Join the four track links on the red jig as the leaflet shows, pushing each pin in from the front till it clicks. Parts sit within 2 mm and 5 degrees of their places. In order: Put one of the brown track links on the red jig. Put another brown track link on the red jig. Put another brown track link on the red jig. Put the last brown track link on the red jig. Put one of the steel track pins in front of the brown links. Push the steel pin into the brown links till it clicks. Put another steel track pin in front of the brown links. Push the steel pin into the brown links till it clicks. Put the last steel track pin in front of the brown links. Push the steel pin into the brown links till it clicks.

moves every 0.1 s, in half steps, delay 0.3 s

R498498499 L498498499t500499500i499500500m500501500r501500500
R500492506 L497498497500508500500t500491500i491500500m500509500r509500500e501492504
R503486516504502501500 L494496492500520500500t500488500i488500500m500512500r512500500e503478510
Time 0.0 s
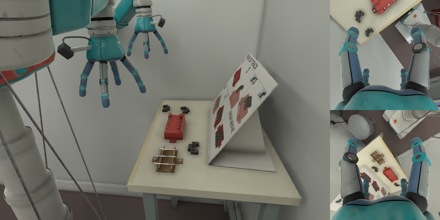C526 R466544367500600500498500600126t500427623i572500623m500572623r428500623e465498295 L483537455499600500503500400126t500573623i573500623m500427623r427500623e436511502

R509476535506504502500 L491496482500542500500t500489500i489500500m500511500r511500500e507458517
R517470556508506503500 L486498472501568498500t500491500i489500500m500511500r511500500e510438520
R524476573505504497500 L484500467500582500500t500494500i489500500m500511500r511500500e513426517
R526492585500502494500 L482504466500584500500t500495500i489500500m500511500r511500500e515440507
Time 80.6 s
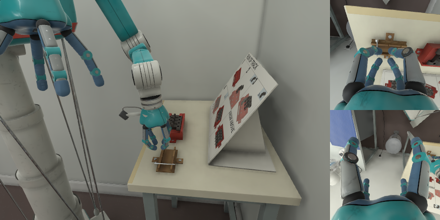C526 R457525323503598478578511562126t500427623i572500623m500572623r428500623e396483295 L491594375504600499439503579024t500519623i519500623m500481623r481500623e474529446

L499512502
hold
hold
hold
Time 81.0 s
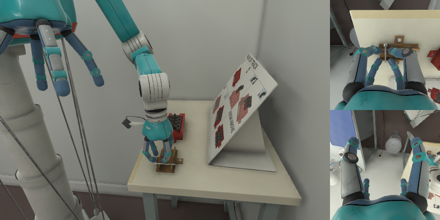C526 R457525323503598478578511562126t500427623i572500623m500572623r428500623e396483295 L491599373500600500442500581025t500519623i519500623m500481623r480500623e475530441

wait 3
L498506499
L498516499
L498520499
L497518501
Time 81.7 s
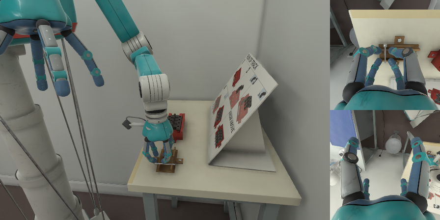C526 R457525323503598478578511562126t500427623i572500623m500572623r428500623e396483295 L491600373500600500442500581025t500519623i519500623m500481623r480500623e475530441

L498514499
L500508500
L500502500500500500500
L499498502
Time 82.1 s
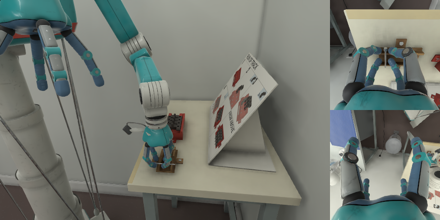C526 R457525323503598478578511562126t500427623i572500623m500572623r428500623e396483295 L491605373500600500442500581025t500519623i519500623m500481623r480500623e474530440

hold
Lt500496500i497500500m500504500r504500500
Lt500495500i496500500r505500500
Lt500495500m500505500r505500500
Lt500495500i496500500m500505500r505500500
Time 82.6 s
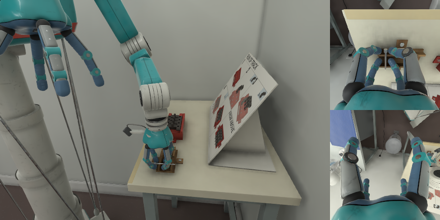C526 R457525323503598478578511562126t500427623i572500623m500572623r428500623e396483295 L491605373500600500442500581025t500519623i519500623m500481623r481500623e474530440

Lt500495500i496500500m500505500r505500500
Lt500500499i496500500
Lt500498499i498500499m500502499r503500499
Lt500497498i497500498m500503498r503500498
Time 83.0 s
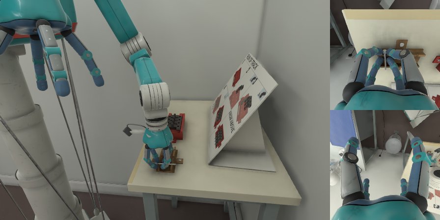C526 R457525323503598478578511562126t500427623i572500623m500572623r428500623e396483295 L491605373500600500442500581014t500514624i515500623m500486623r486500623e474530440

Lt500495499i497500498r503500498
Lt500496499
hold
hold
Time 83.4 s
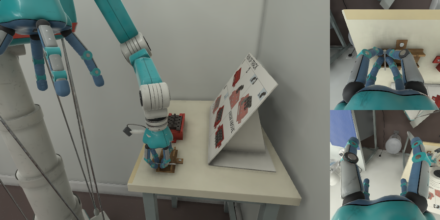C526 R457525323503598478578511562126t500427623i572500623m500572623r428500623e396483295 L491605373500600500442500581011t500513623i514500623m500489622r489500622e474530440

L500494500
L500488500
L499482504
L495478509
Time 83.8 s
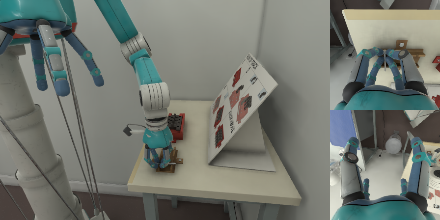C526 R457525323503598478578511562126t500427623i572500623m500572623r428500623e396483295 L491605373500600500442500581010t500513624i514500623m500489622r489500622e474530440

L489476526
L482478547
L474486571
L466494588t500497498i496500498r501500499
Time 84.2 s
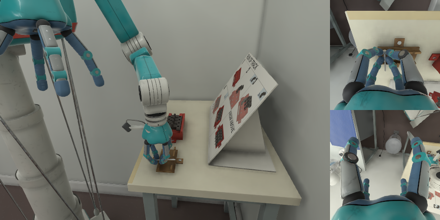C526 R457525323503598478578511562126t500427623i572500623m500572623r428500623e396483295 L490601375500600500442500581010t500513623i514500623m500489622r489500622e474530444

L465498598502500501500
L468500601
L474500603
L484498604
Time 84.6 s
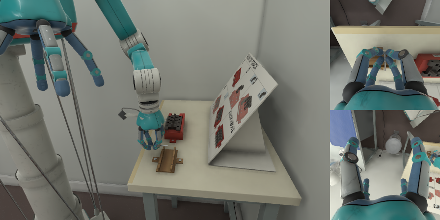C526 R457525323503598478578511562126t500427623i572500623m500572623r428500623e396483295 L484599393500600500442500581010t500512623i514500623m500489622r489500622e469527461

L498498599
L511498586
L513498561
L509498537
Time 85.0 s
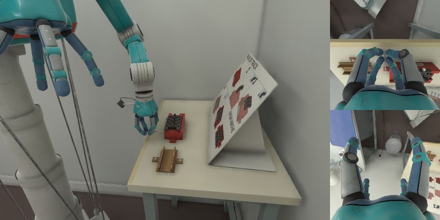C526 R457525323503598478578511562126t500427623i572500623m500572623r428500623e396483295 L480599415500600501442499581010t500512623i514500622m500489622r489500622e464518480

L504498518
hold
hold
hold
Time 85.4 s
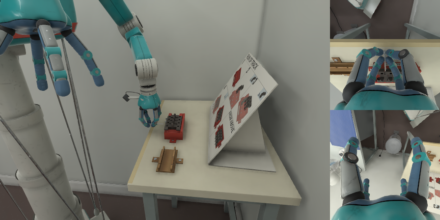C526 R457525323503598478578511562126t500427623i572500623m500572623r428500623e396483295 L482599425500600500442499581010t500512623i514500622m500489622r489500622e464513486

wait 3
L500500500501502504500
L500502500502504507500
L502502501
L504502501
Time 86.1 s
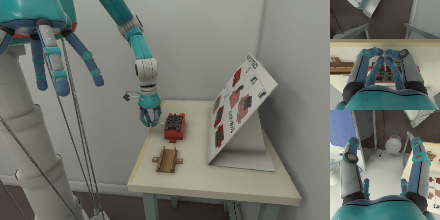C526 R457525323503598478578511562126t500427623i572500623m500572623r428500623e396483295 L482599425499600501442499581010t500512623i514500622m500489622r489500622e464513486

L504502499
L506502500
L506500500
L506500500
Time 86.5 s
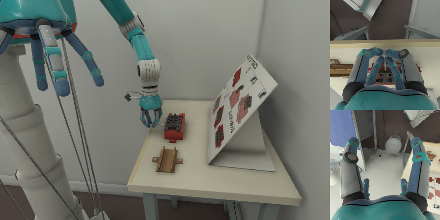C526 R457525323503598478578511562126t500427623i572500623m500572623r428500623e396483295 L483600425497600502443497582010t500512623i514500622m500489622r489500622e466513485

L504498499
L504498499
hold
hold
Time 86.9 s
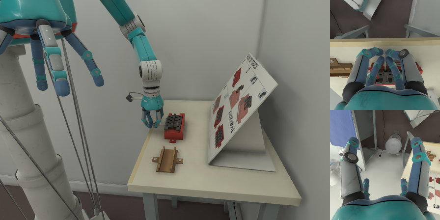C526 R457525323503598478578511562126t500427623i572500623m500572623r428500623e396483295 L484601425497600502443497582010t500512623i514500622m500489622r489500622e466513484

hold
L504496499
L509496499
L513496498
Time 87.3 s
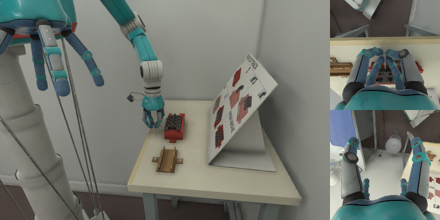C526 R457525323503598478578511562126t500427623i572500623m500572623r428500623e396483295 L485601425497600502443497582010t500512623i514500622m500489622r489500622e467513484

L516498497
L513498498
L509498499i497500499m500501500r501500500
L504496499t500499500i499500500r501500500
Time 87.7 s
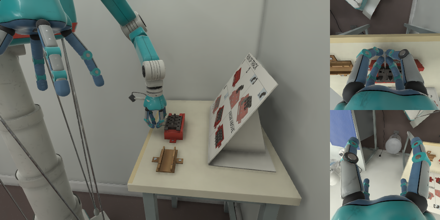C526 R457525323503598478578511562126t500427623i572500623m500572623r428500623e396483295 L488601424497600502443497582010t500512623i514500622m500489622r489500622e468513483

L502496501t500501500i501500500m500499500r499500500
L502496501t500502500i502500500m500498500r498500500
L502496501498498499500t500500499i500500499m500500499r500500499
L497496501496492494500t500501500i501500500m500499500r499500500
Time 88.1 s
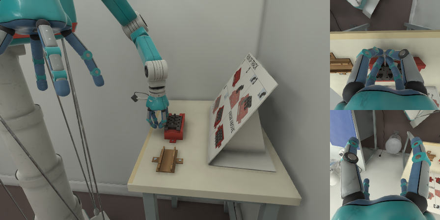C526 R457525323503598478578511562126t500427623i572500623m500572623r428500623e396483295 L489600424497600502443497582011t500513623i515500623m500489622r489500622e469513483

L491496501492482487500t500504500i504500500m500496500r496500500
L484494503486466474500t500513500i513500500m500488501r487500501
L479492506480452466500i511500500m500488501
L479492506476444460500t500508500i507500500m500490501r490500501
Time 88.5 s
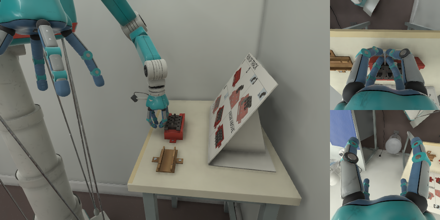C526 R457525323503598478578511562126t500427623i572500623m500572623r428500623e396483295 L489600424501600498438502578014t500515623i516500623m500487622r487500622e466513485

L484492505475440456500t500502500
L488492504476444458500
L491492501479450461500
L494494500484462471500m500499500r499500500
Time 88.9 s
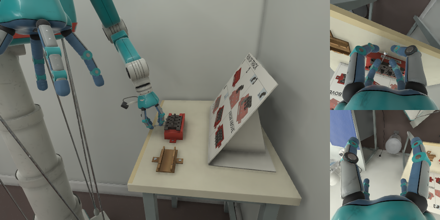C526 R457525323503598478578511562126t500427623i572500623m500572623r428500623e396483295 L486599424532594488417534545037t500526623i526500623m500476623r476500623e438517488

L496496501489474482500
L497498501495488490500
hold
hold
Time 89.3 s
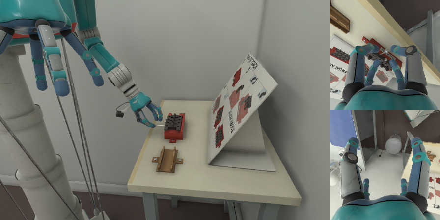C526 R457525323503598478578511562126t500427623i572500623m500572623r428500623e396483295 L485597424555583490418556515038t500526623i526500623m500475623r475500623e415519478

hold
hold
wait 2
L508500496
L515500492
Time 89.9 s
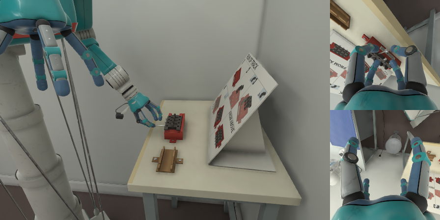C526 R457525323503598478578511562126t500427623i572500623m500572623r428500623e396483295 L485597424556582491419557514038t500526623i526500623m500474623r474500623e413519477

L516498495
L515498499
L513496498
L513494498
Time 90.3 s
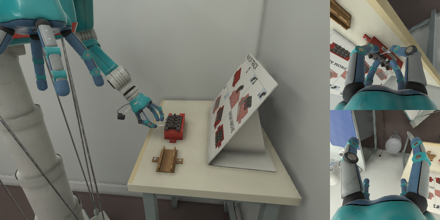C526 R457525323503598478578511562126t500427623i572500623m500572623r428500623e396483295 L487598423556582491419557514038t500526623i526500623m500474623r474500623e415520477

L515492499
L515494499
L515494499t500497499
L517496499t500495499
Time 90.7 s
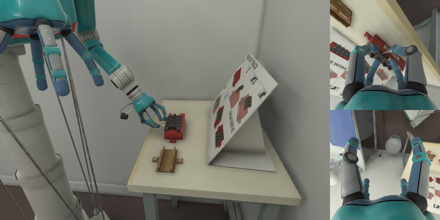C526 R457525323503598478578511562126t500427623i572500623m500572623r428500623e396483295 L490597423556582491419557514041t500528624i526500623m500474623r474500623e418521477

L513496498t500495499
L513496498t500494499
L516496497t500493498
L518498498t500491498
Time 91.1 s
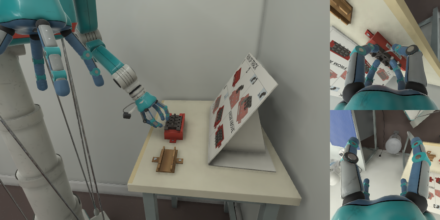C526 R457525323503598478578511562126t500427623i572500623m500572623r428500623e396483295 L492597423556583491419556514042t500530624i526500623m500474623r474500623e420521477

L522498497t500490498
L527498496t500488497e522506499
L531498496499500496500t500487497e522506497
L525498494t500488497e518506496
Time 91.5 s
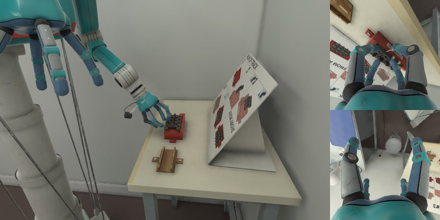C526 R457525323503598478578511562126t500427623i572500623m500572623r428500623e396483295 L493597423555583491418556514044t500531624i526500623m500474623r474500623e422522477

L521496494t500489497
L516496497t500490497
L513498498t500491497
L513496498
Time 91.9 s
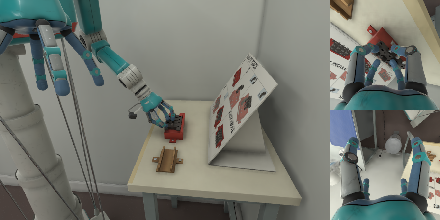C526 R457525323503598478578511562126t500427623i572500623m500572623r428500623e396483295 L497597422556582491419557514038t500526624i526500623m500474623r474500623e425523477

hold
L511496498
hold
Lt500490496
L510496497
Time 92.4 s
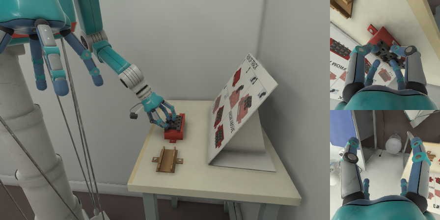C526 R457525323503598478578511562126t500427623i572500623m500572623r428500623e396483295 L498597422556583491418556514038t500526624i526500623m500474623r474500623e426523477

L498496499
L484492503t500495497i504500500m500496500r495500500
L466484507t500505498i511500500m500489500r488500500
L449476514t500512500r489500500
L447462520t500514502
L452450522t500510502r497500500
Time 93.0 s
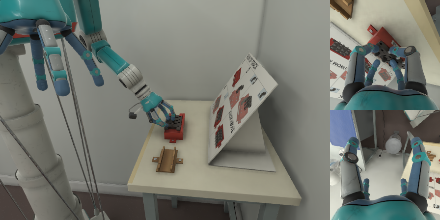C526 R457525323503598478578511562126t500427623i572500623m500572623r428500623e396483295 L496596422556582491419557514034t500520621i527500623m500473623r473500623e422521478

L463448521
L475454517
L485466512
L493480508
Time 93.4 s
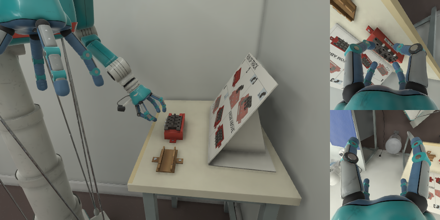C526 R457525323503598478578511562126t500427623i572500623m500572623r428500623e396483295 L485587427557582491419557514058t500535622i537500623m500464623r463500623e412514483

L497490503
hold
hold
hold
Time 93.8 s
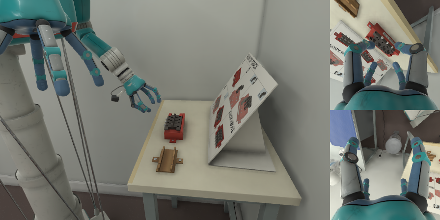C526 R457525323503598478578511562126t500427623i572500623m500572623r428500623e396483295 L482581429557582491419557514060t500536623i537500623m500463623r463500623e409510485

hold
hold
hold
hold
